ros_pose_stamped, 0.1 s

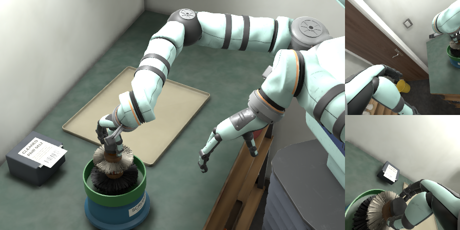R 567 -188 226, 0 0 -100, 40 -92 0, 48, tips 14 9 105, 18 69 105, 3 69 105. L 407 137 445, 0 0 -100, -100 0 0, 81, tips 13 10 103, 18 -89 104, 3 -90 105. Base. Camera 721 784 1147, -23 -73 -64, -95 30 0
right_pose: {position: {x: 0.5670, y: -0.1876, z: 0.2265}, orientation: {x: -0.979, y: -0.203, z: 0.001, w: 0.000}}
right_gripper: {position: 0.0478}
right_thumb: {thumb_x: 0.0136, thumb_y: 0.0087, thumb_z: 0.1047}
right_index: {index_x: 0.0177, index_y: 0.0692, index_z: 0.1053}
right_middle: {middle_x: 0.0030, middle_y: 0.0689, middle_z: 0.1052}
left_pose: {position: {x: 0.4072, y: 0.1368, z: 0.4451}, orientation: {x: 0.707, y: -0.707, z: 0.000, w: 0.000}}
left_gripper: {position: 0.0806}
left_thumb: {thumb_x: 0.0127, thumb_y: 0.0103, thumb_z: 0.1033}
left_index: {index_x: 0.0178, index_y: -0.0890, index_z: 0.1043}
left_middle: {middle_x: 0.0035, middle_y: -0.0895, middle_z: 0.1052}
base: {forward: 0.0000, left: 0.0000, turn_left: 0.000}

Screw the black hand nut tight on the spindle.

right_pose: {position: {x: 0.5660, y: -0.1872, z: 0.2270}, orientation: {x: -0.959, y: -0.283, z: 0.002, w: 0.000}}
right_gripper: {position: 0.0475}
right_thumb: {thumb_x: 0.0126, thumb_y: 0.0097, thumb_z: 0.1047}
right_index: {index_x: 0.0174, index_y: 0.0702, index_z: 0.1053}
right_middle: {middle_x: 0.0030, middle_y: 0.0687, middle_z: 0.1052}
left_pose: {position: {x: 0.4072, y: 0.1370, z: 0.4450}, orientation: {x: 0.707, y: -0.707, z: 0.000, w: 0.000}}
base: {forward: 0.0001, left: 0.0000, turn_left: 0.000}
